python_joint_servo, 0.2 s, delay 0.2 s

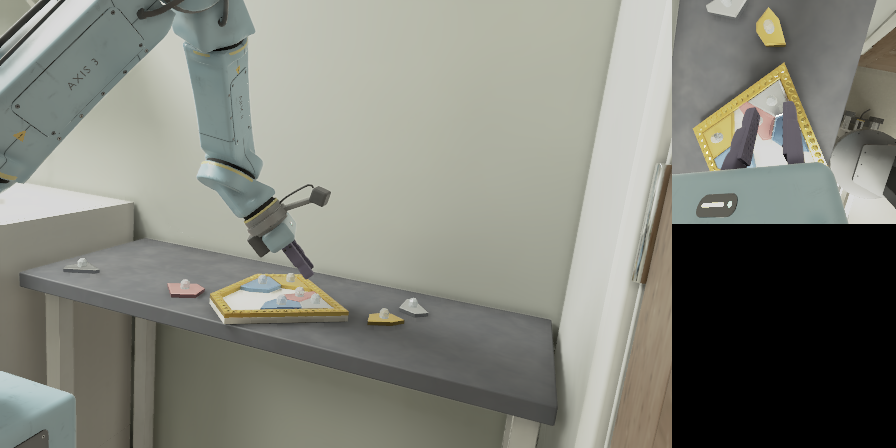R joints 52 35 42 124 -114 59 -65, 494 -254 83, 25 -60 -76, -92 -38 0, 28. Torso joints 424. Camera -265 -555 329, 93 31 -20, 34 -94 9
arm.servo_j([0.906, 0.602, 0.728, 2.165, -1.987, 1.022, -1.131])
arm.gripper.move(0.028)
torso.move(0.424)

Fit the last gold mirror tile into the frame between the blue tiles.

arm.servo_j([1.049, 0.632, 0.720, 2.103, -2.112, 0.738, -1.273])
